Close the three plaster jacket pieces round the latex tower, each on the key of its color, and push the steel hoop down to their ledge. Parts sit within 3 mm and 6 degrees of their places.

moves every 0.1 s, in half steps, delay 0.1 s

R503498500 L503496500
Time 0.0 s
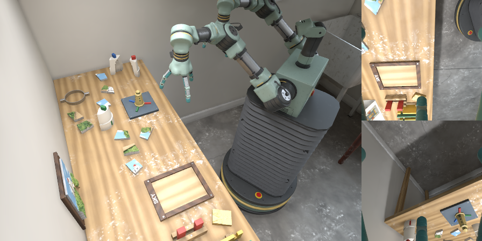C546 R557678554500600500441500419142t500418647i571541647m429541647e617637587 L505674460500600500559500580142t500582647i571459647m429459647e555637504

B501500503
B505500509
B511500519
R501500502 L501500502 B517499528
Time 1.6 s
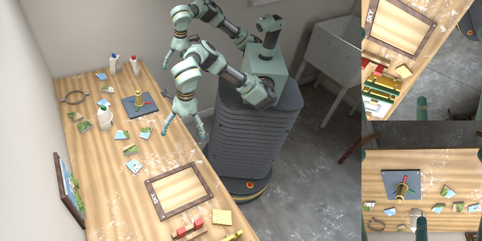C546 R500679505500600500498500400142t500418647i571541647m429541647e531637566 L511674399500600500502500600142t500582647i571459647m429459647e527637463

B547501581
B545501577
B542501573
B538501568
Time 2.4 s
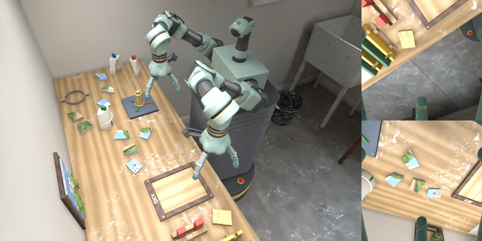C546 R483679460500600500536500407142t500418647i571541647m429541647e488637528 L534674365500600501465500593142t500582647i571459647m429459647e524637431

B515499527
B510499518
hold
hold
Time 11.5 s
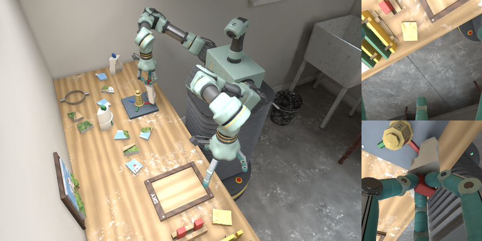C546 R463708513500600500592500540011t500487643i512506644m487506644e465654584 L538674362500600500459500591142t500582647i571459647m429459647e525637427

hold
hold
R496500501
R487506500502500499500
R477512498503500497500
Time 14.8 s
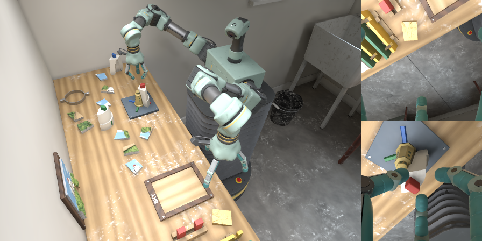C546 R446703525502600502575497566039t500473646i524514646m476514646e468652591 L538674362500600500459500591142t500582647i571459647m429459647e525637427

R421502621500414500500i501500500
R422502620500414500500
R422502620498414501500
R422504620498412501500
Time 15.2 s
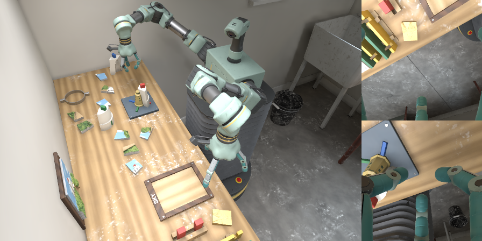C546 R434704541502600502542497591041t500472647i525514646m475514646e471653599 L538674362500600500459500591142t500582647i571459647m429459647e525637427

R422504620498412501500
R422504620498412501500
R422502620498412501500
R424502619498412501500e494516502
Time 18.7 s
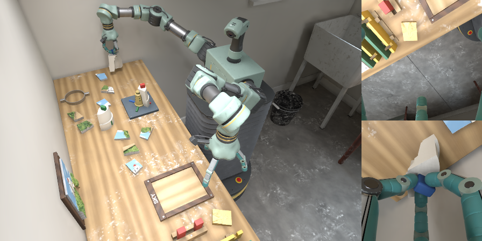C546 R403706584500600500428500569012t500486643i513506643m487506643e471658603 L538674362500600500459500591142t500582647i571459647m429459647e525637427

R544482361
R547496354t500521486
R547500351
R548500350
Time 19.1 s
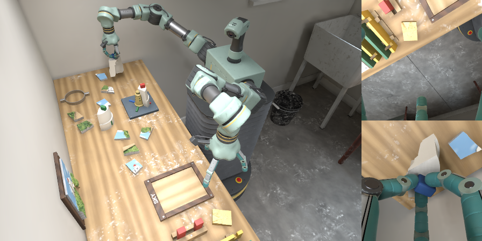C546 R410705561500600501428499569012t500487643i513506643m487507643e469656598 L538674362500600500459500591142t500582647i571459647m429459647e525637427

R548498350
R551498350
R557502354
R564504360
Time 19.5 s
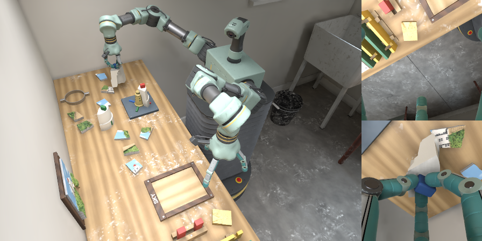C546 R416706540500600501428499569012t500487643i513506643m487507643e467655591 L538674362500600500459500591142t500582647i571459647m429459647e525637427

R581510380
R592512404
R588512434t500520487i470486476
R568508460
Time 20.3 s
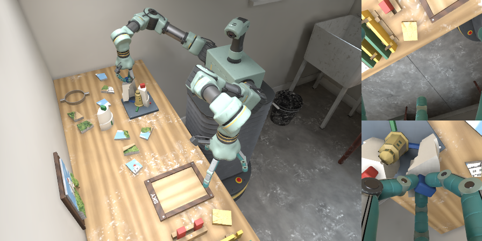C546 R435709518500600501428500569012t500487643i513506643m487507643e464655582 L538674362500600500459500591142t500582647i571459647m429459647e525637427

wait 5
R503496503
hold
hold
hold
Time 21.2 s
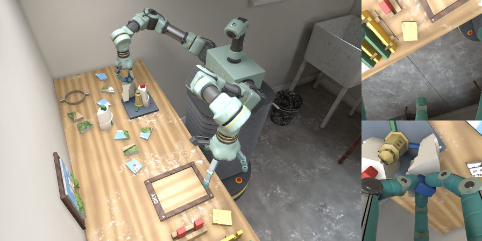C546 R435709518500600500428500569012t500487643i513506643m487507643e464655582 L538674362500600500459500591142t500582647i571459647m429459647e525637427

hold
R516502495
R528510490501502502500
R537516485503502503500
R537516485504502502500i469486475m531485474
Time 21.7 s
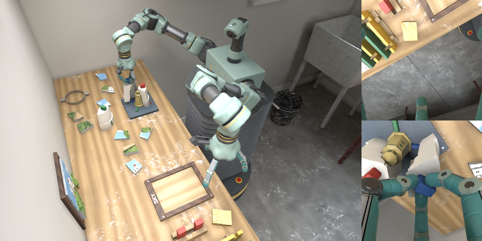C546 R437711517500600501428499570012t500487643i513506643m487507643e464655582 L538674362500600500459500591142t500582647i571459647m429459647e525637427

R534510488
R530504489
R522500492
R517498496
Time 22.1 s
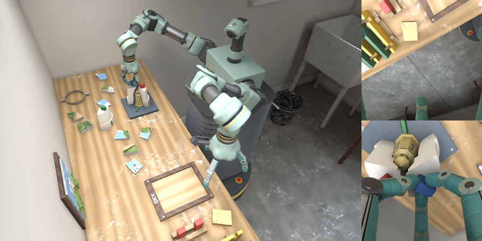C546 R442713515499600502429498570012t500487643i513506643m487507643e463656581 L538674362500600500459500591142t500582647i571459647m429459647e525637427

R512498498
R507500499
R503504500
R503506500
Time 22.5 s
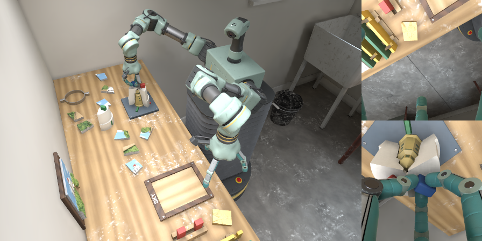C546 R444714514499600502429498570012t500487643i513506643m487507643e463656581 L538674362500600500459500591142t500582647i571459647m429459647e525637427

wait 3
R501500502
hold
hold
Rt500510494i482493489m518492489
Rt500501500i499500500m501500500
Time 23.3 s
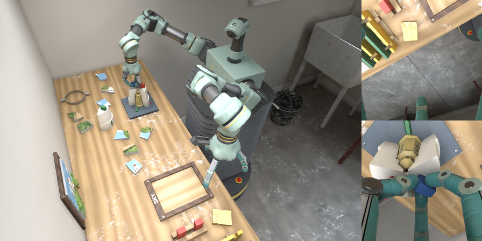C546 R444714514499600502429498570014t500486643i514507644m486507644e463657581 L538674362500600500459500591142t500582647i571459647m429459647e525637427

R501498502t500499500i501501500m499501500
R501494502t500498500i502501500m498501500
R501484502t500497500i502501500m498501500
R501468502t500492501i506504501m494504501
R503448500t500489502i508506502m491506502
R504434502t500491502i508505502
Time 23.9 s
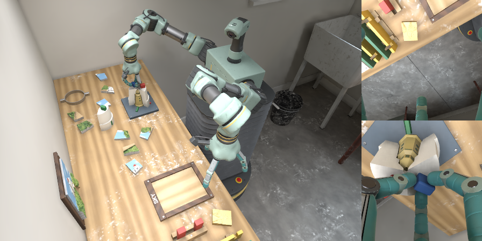C546 R444713514499600502429498570021t500482644i516508644m483509644e463656581 L538674362500600500459500591142t500582647i571459647m429459647e525637427

R504440502t500494502
R503454500i503502501
R503472500t500498501m499501501
hold
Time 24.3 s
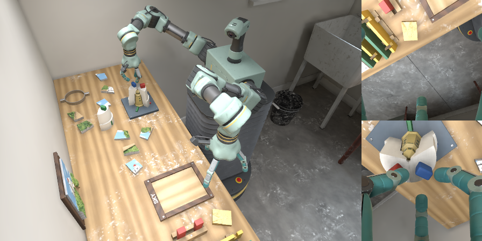C546 R444703514499600502429498570039t500473646i524514646m476514646e466650580 L538674362500600500459500591142t500582647i571459647m429459647e525637427

R501494502
hold
hold
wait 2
B499498505
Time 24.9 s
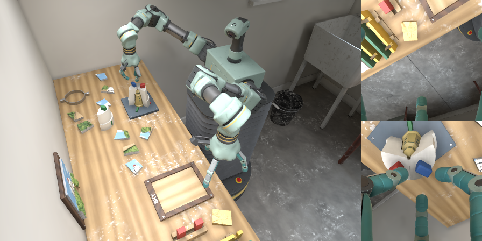C546 R444702514499600502429498570041t500472646i524514646m475514647e466650580 L538674362500600500459500591142t500582647i571459647m429459647e525637427

B497493514
B494488525
B492483534
B490479544
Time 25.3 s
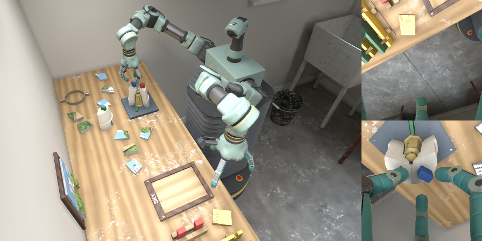C546 R444702510499600503424498565041t500472646i524514646m475514647e462650578 L548674364500600501454500589142t500582647i571459647m429459647e531637429

B488474553
B487470561
B486466567
B485464573
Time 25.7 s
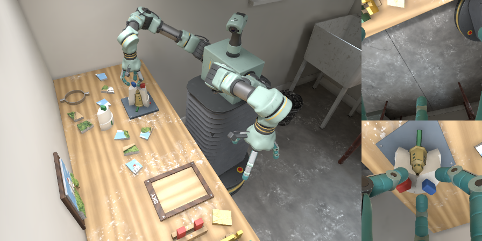C546 R447702501499600502414498552041t500472646i524514646m475514647e453650570 L574674375500600501439500579142t500582647i571459647m429459647e546637435

B484461578
R501498504498500501500 B483460582
B483459584
B483458584
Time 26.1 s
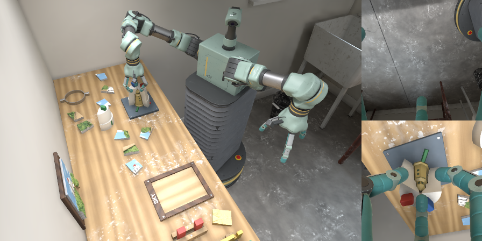C546 R452702490498600501405498530041t500472646i524514646m475514647e442650558 L605674396500600500422500563142t500582647i571459647m429459647e564637448

B483458584
B483459582
B484461579
B485463574
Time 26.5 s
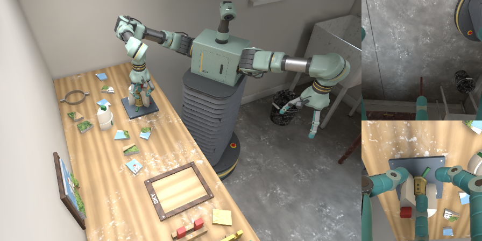C546 R459702480498600501401498510041t500472646i524514646m475514647e436650547 L628674421500600500411500546142t500582647i571459647m429459647e576637461

B486466569
B486469562
B488473555
B490478546
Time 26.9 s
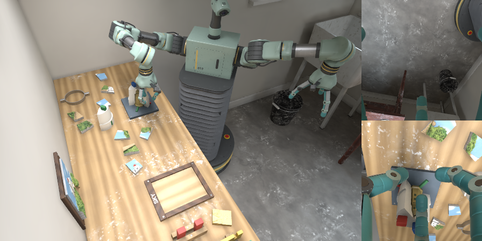C546 R467702473498600500400498490041t500472646i524514646m475514647e432650534 L645674448500600500404500528142t500582647i571459647m429459647e586637478

B492482537
B494487527
B496492517
hold
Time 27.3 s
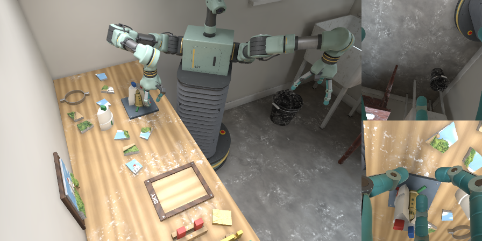C546 R472702470498600500402498480041t500472646i524514646m475514647e430650525 L651674463500600500402500517142t500582647i571459647m429459647e590637488

hold
hold
hold
hold
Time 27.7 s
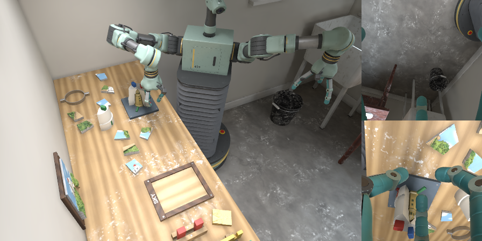C546 R473702470497600500402498480041t500472646i524514646m475514647e430650525 L652674463500600501402500517142t500582647i571459647m429459647e590637489

R495498504
R480500504500506500500
R454502504500512500500
R417504506499522498500
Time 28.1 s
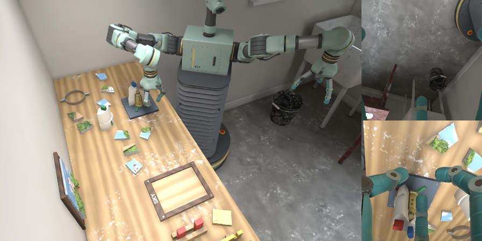C546 R470702470497600500402498482041t500472646i524514646m475514647e429650526 L652674463500600500402500517142t500582647i571459647m429459647e590637489

R383504508499530498500
R358506509499536498500
R347508508499538498500
R343508509499540498500
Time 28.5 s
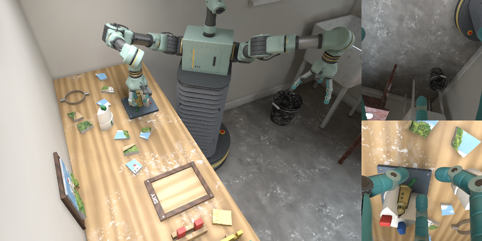C546 R450704471499600500400499500041t500472646i524514646m475514647e421653535 L651674463500600500402500517142t500582647i571459647m429459647e590637489

R343510509500540500500
R343514509500540500500
R350518508500540500500
R371520509500534500500
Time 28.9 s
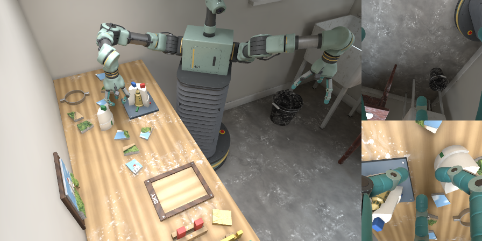C546 R424706472500600500403500522041t500472646i524514646m475514647e415657541 L651674463500600500402500517142t500582647i571459647m429459647e590637489

R398520508500528500500
R438514506
hold
hold
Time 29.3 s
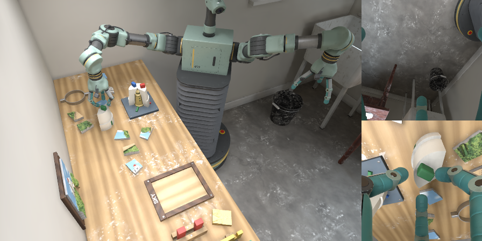C546 R411709472501600500406501534041t500472646i524514646m475514647e413659543 L651674463500600500402500517142t500582647i571459647m429459647e590637489

hold
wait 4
R503496500
hold
hold
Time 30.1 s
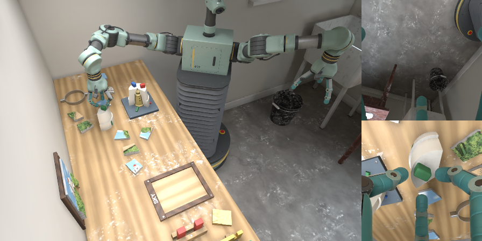C546 R411709472500600500406500534041t500472646i524514646m475514647e413660543 L651674463500600500402500517142t500582647i571459647m429459647e590637489

hold
hold
R504508502t500502499i497498499m504498498
R504520502t500513495i484491493m517490492
R504534502t500503499i496498499m505497498
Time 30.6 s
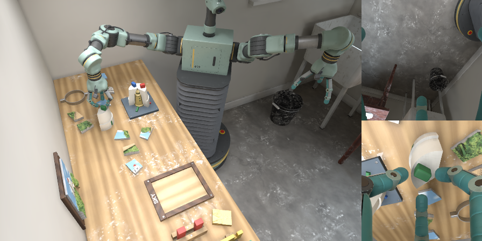C546 R411710472500600500406500534038t500473646i523513646m477513646e413660543 L651674463500600500402500517142t500582647i571459647m429459647e590637489

R501538502t500511496i486492494m514492494
R501536502t500496503i504503504m495503504
R503528503t500506503i497498504m503498504
R503518503t500505503i508504504m492505504
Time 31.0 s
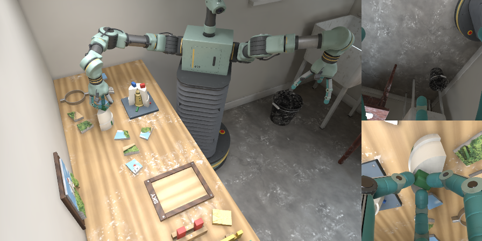C546 R411716472500600500406500534019t500480644i514508643m485508643e412663543 L651674463500600500402500517142t500582647i571459647m429459647e590637489

Rt500506498i492495497m508496497
Rt500519489i474485483m526486483
Rt500527481i462479469m538479470
Rt500528481m536480470
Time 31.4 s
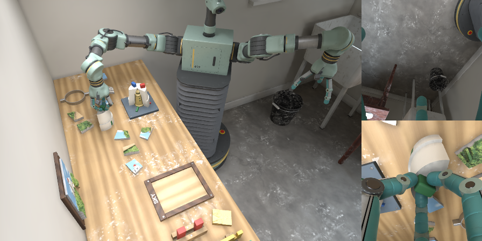C546 R411718472500600500406500534014t500486645i513507645m486507644e411664543 L651674463500600501402500517142t500582647i571459647m429459647e590637489

Rt500527482i465482471m535482471
hold
hold
Ri465482470
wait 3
R503472503
R504448502498502501500
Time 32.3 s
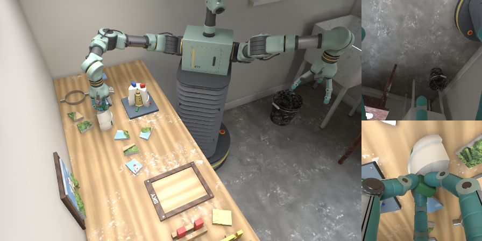C546 R411718472500600500406500534011t500488644i512505644m487506644e411664543 L651674463500600500402500517142t500582647i571459647m429459647e590637489

R518422503498516501500
R535412508500536500500
R554430513500560500500
R568458514500576500500
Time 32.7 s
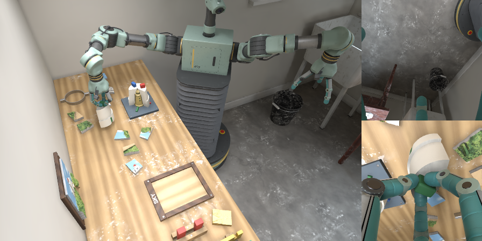C546 R414708473500600500410500544011t500488644i512505644m487506644e414658543 L651674463500600500402500517142t500582647i571459647m429459647e590637489

R577484515500586500500
R579496515500590500500t500525483m535482469
R579500515500594500500
R581500517500594500500
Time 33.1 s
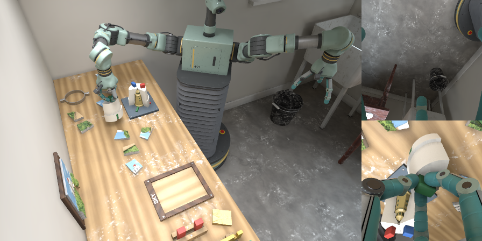C546 R425705475500600500440500580011t500488644i512505644m487506644e413659543 L651674463500600500402500517142t500582647i571459647m429459647e590637489

R581500524500594500500
R583504536500592497500
R579508562500582497500
R569514585500568497500
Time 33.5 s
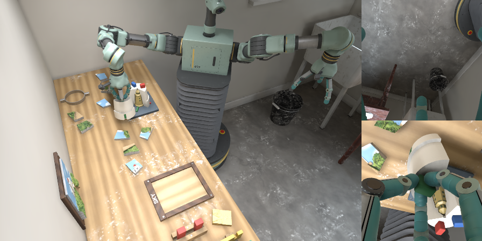C546 R437706478499600500480500598011t500488644i512505644m487506644e413660543 L651674463500600501402500517142t500582647i571459647m429459647e590637489

R549512589500546500500i464483469
R528510575
R513504548
hold
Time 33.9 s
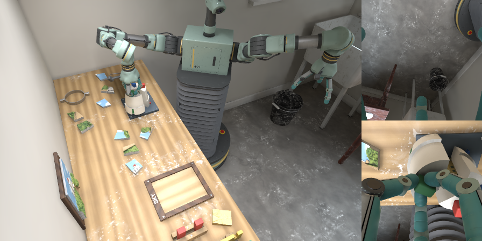C546 R445708490500600500511500599011t500488644i512505644m487506644e409664549 L651674463500600500402500517142t500582647i571459647m429459647e590637489

hold
hold
hold
hold
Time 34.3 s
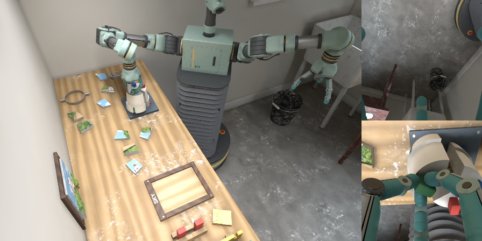C546 R446709493500600500512500599011t500488644i512505644m487506644e408665550 L651674463500600501402500517142t500582647i571459647m429459647e590637489

hold
hold
R501496502
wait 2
R504504515504500499500
R506510526506500498500t500524484
R506516533509500498500
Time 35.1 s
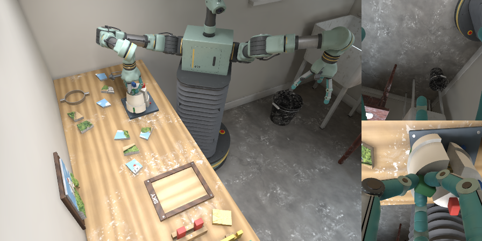C546 R446709493500600500512500599011t500488644i512505644m487506644e408665550 L651674463500600500402500517142t500582647i571459647m429459647e590637489

R505514535507500499500
R505510532
R505506529
R505500522
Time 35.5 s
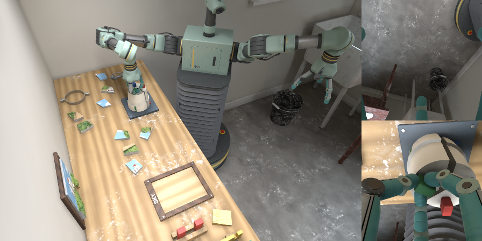C546 R447713499501600505512495599011t500488644i512505644m487506644e406667553 L651674463500600500402500517142t500582647i571459647m429459647e590637489

R505498516502502499500
R503498510
R502500506
R503504503
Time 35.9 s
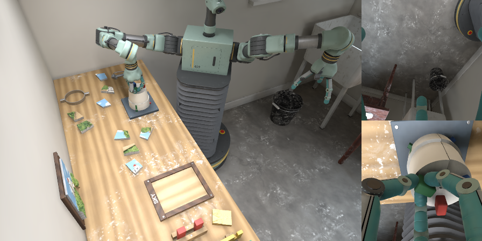C546 R447713501501600505513495599011t500488644i512505644m487506644e406668554 L651674463500600500402500517142t500582647i571459647m429459647e590637489

R503504503
R503502503
hold
R501500502
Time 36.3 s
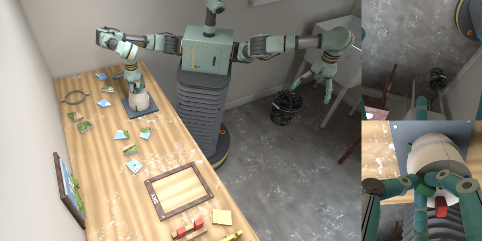C546 R447714501501600505513495599011t500488644i512505644m487506644e406668554 L651674463500600500402500517142t500582647i571459647m429459647e590637489

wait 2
Rt500513493i479490487m521489487
Rt500499500i499500500m501500500
R501498502t500498500i501501500m499501500
R501494502t500498500i502501500m498501500
R501476502t500497500i502501500m498501500
R497456503500502500500t500501500i499500500m501500500
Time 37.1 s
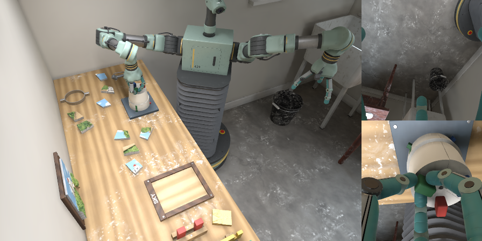C546 R447714501501600505513494599017t500484644i515507645m484507645e406668554 L651674463500600501402500517142t500582647i571459647m429459647e590638489

R475436507498518501500t500491501i508505500m493505500
R449432516500538503500t500481502i516510501m484511501
R415448522501560502500t500472502i523515501m476515501
R393470527501574502500t500470501i526516501m474516501
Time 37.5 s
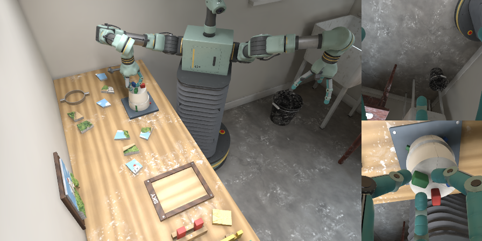C546 R441704503501600505529495596048t500467646i528515646m472516646e405665558 L652674463500600500402500517142t500582647i571459647m429459647e590637489

R380490530501584502500t500470500i526516500m475515500
R377498530501588502500t500473500i526515500m475515500
R377502530501588502500t500474500i524514500m476514500
R380504530503588503500
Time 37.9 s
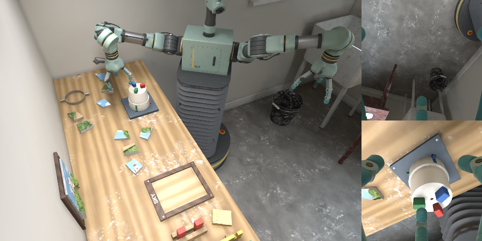C546 R421703507504600504569494572119t500432647i559533647m441534647e402669568 L651674463500600500402500517142t500582647i571459647m429459647e590637489

R380512530503588503500
R382520532501588504500
R383530530501588504500t500499500i501501500
R385536529501588504500
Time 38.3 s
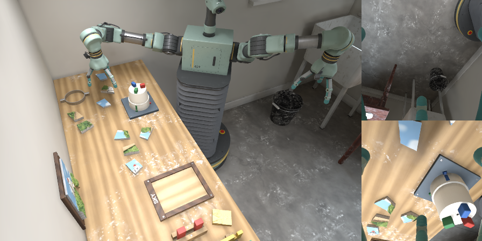C546 R402706511505600503595495531139t500423647i567538647m432539647e401674575 L651674463500600500402500517142t500582647i571459647m429459647e590637489

R385540529501588504500
R387542529501588504500
R387542529502588506500
R387544529502588506500
